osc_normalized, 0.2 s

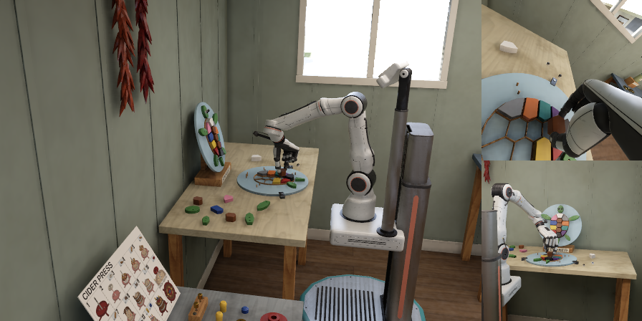R 451 -240 77, 0 0 -100, -44 -90 0, 22, tips 22 37 176, 22 97 178, 9 64 89, -15 61 79, -31 59 72. Base. Camera 212 2207 1032, 17 -92 -35, -98 -19 1

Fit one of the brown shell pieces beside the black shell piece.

[0.003, -0.001, -0.041, 0.000, 0.001, -0.007, 0.90, 0.000, 0.000, 0.000, 0.000, 0.000, 0.000, 0.000, 0.000, 0.000, 0.000, 0.000, 0.000, 0.000, 0.000, 0.000, 0.000, 0.000, 0.000]
